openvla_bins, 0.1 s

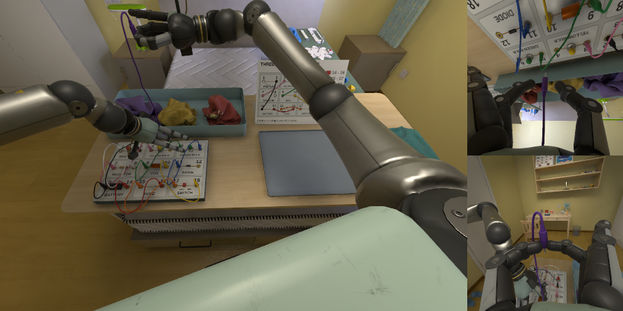R -242 -293 444, -97 20 -15, -25 -78 57, 5, tips 0 -13 129, 23 87 142, 0 9 131, -23 82 143. L -267 -68 669, 16 11 98, -94 -29 18, 32, tips 0 25 145, 23 -101 131, 0 -24 146, -23 -101 131. Base. Head -19 54. Camera 686, 0 -58 -81

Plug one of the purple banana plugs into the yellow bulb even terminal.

128 128 128 128 128 128 0 128 128 128 128 128 128 128 128 128 128 128 128 128 128 128 128 128 128 65 128 128 128 128 128 128 128 128 128 128 128 128 128 128 128 128 128
